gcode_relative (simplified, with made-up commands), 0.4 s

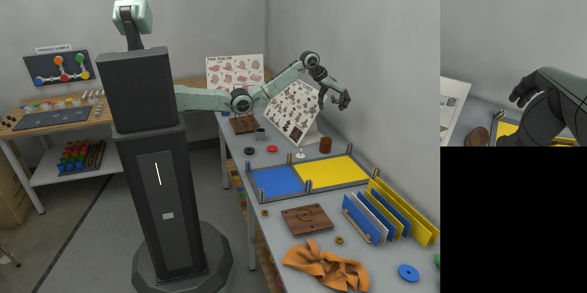R 29 -827 255, 0 0 -100, -31 -95 0, 68, tips 20 13 149, 31 99 150, 8 99 150, -13 49 80. Base. Camera -1124 -114 885, 83 -12 -54, -19 -98 -7

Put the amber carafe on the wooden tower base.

G91 G1 X-0.4 Y0.1 Z-73.0 A0.0 B0.0 C0.0 S67.8
